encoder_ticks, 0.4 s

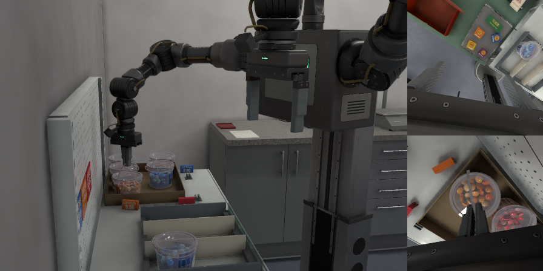R joints 92 65 -120 93 -62 0 -100, 449 -526 144, 0 0 -100, 60 -80 0, 4. L joints -39 140 45 100 -76 35 139, 505 382 471, 0 0 -100, 0 -100 0, 110. Torso joints 923. Base. Camera 987 956 610, -50 -84 -22, -86 51 1
3099,2791,677,3102,1347,2047,914,4,1600,3643,2562,3181,1179,2443,3628,110,923,0,0,2048

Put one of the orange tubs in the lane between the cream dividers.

3155,2810,711,3151,1262,2054,1049,0,1601,3641,2561,3182,1179,2443,3627,110,923,0,0,2048
